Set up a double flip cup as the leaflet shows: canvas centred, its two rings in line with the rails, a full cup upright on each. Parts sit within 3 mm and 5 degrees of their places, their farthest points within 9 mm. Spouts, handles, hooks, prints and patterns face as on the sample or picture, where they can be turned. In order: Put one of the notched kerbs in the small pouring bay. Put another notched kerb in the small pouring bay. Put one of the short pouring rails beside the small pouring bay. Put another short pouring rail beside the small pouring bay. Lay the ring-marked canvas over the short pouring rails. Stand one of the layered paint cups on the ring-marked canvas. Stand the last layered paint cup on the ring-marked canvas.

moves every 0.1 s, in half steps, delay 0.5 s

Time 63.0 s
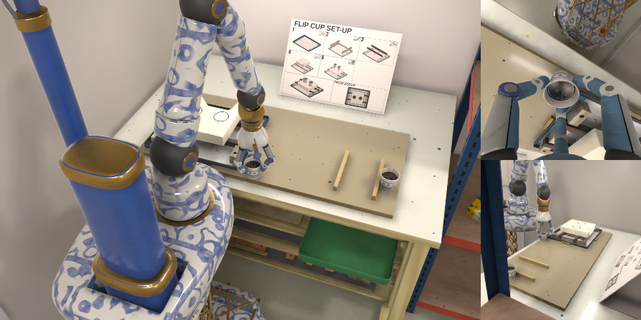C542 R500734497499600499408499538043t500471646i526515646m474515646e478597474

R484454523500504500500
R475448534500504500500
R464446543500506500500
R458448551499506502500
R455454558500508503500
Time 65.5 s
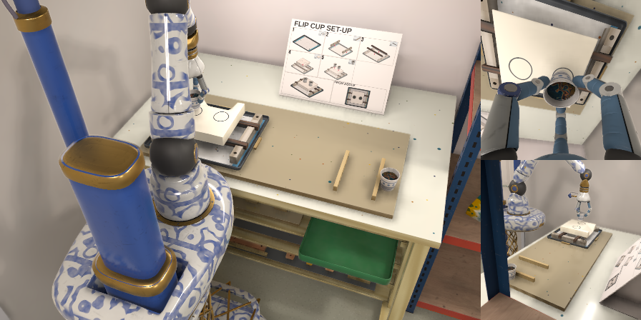C542 R454711556499600499422500562043t500471646i526515646m474515647e458601490

hold
hold
R501502498
R503504500500498497500
R503508500500496497500
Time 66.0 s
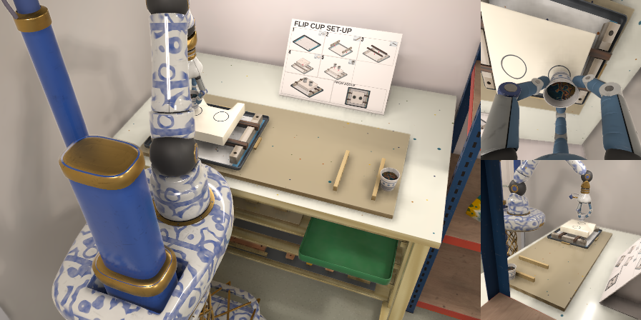C542 R453712557499600499422499563043t500471646i526515646m474515647e458602492

R503510500500494497500
R503510500
R503510500
R500508500
R500506500
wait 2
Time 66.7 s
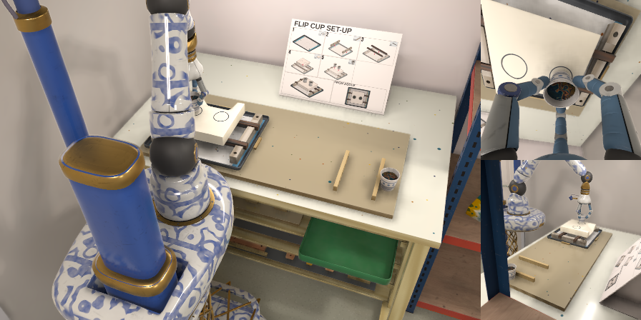C542 R454714557500600499421501561043t500471646i526515646m474515647e457602492

hold
Rt500501500i498499499m502499499
Rt500501500i499500500m501500500
Rt500499500i501501500m499501500
Rt500498500i502501500m498501500
Rt500497500i502501500m498501500
Rt500497500i503501500m497501500
